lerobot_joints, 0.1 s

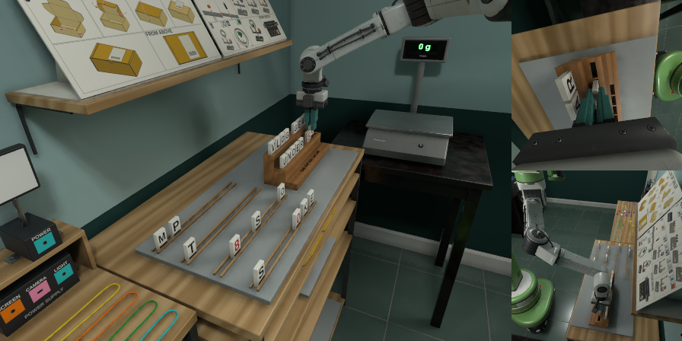R joints 78 87 -118 81 91 -62 -80, 735 -441 117, 0 0 -100, -99 12 0, 9. Torso joints 550. Base. Camera 511 656 520, 33 -83 -46, -94 -35 -4
{"j1.pos": 78.1, "j2.pos": 87.0, "j3.pos": -117.7, "j4.pos": 80.8, "j5.pos": 91.4, "j6.pos": -62.2, "j7.pos": -80.0, "grip.pos": 10, "t1.pos": 550.2, "forward.pos": 0.0, "left.pos": 0.0, "turn_left.pos": 0.0}

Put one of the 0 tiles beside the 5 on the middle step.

{"j1.pos": 77.9, "j2.pos": 86.4, "j3.pos": -117.9, "j4.pos": 80.2, "j5.pos": 91.0, "j6.pos": -61.9, "j7.pos": -80.1, "grip.pos": 0, "t1.pos": 550.2, "forward.pos": 0.0, "left.pos": 0.0, "turn_left.pos": 0.0}
